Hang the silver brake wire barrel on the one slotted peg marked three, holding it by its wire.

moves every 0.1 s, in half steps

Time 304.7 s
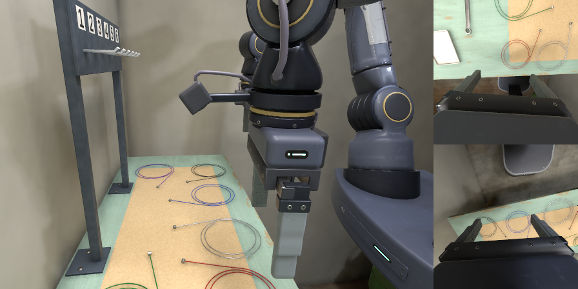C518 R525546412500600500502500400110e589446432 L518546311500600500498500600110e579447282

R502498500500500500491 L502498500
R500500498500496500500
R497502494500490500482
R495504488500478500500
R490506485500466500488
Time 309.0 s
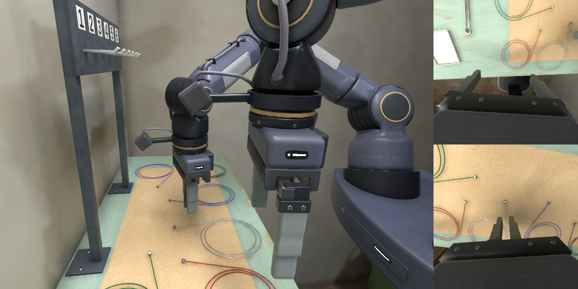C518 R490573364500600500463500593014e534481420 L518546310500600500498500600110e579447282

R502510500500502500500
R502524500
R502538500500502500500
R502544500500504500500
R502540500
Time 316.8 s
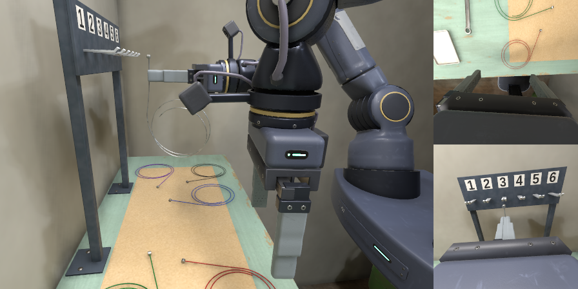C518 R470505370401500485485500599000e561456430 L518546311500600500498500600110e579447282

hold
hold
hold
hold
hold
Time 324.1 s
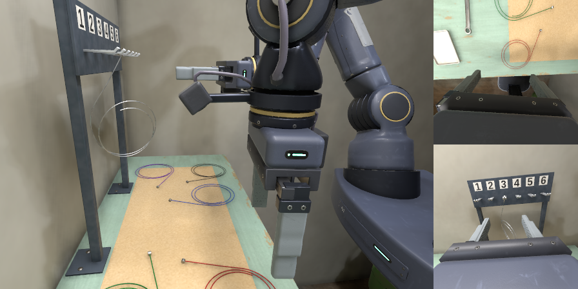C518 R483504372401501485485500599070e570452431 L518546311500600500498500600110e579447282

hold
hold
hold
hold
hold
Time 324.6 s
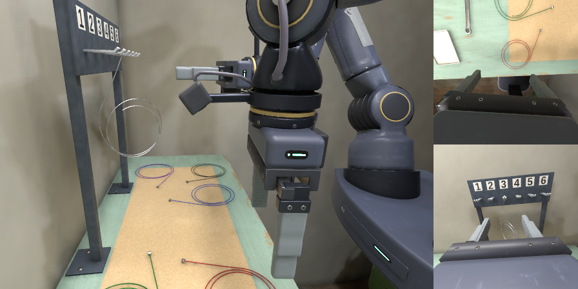C518 R483504372401501485485500599070e570452431 L518546311500600500498500600110e579447282

hold
hold
hold
hold
hold
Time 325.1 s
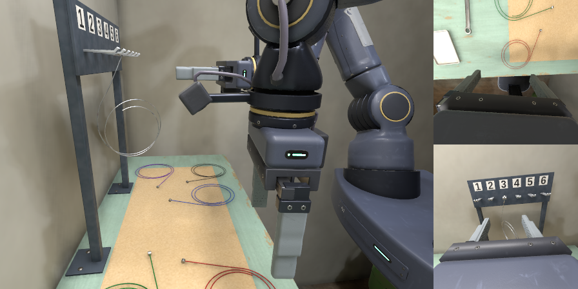C518 R482504372401501485485500599070e570452431 L518546311500600500498500600110e579447282

hold
hold
hold
hold
hold
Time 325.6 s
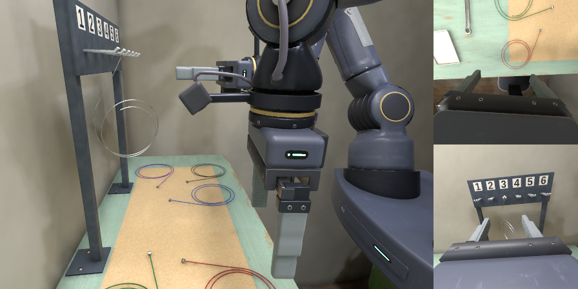C518 R482504372401501485485500599070e570452431 L518546311500600500498500600110e579447282

hold
hold
hold
hold
hold
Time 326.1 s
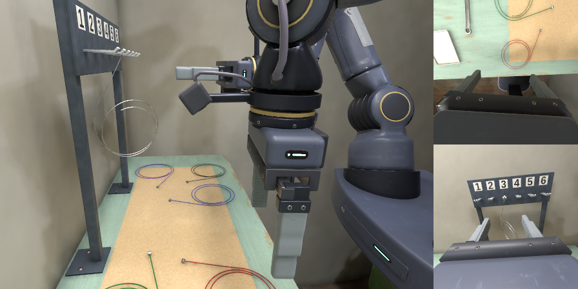C518 R482504372401501485485500599070e570452431 L518546311500600500498500600110e579447282

done
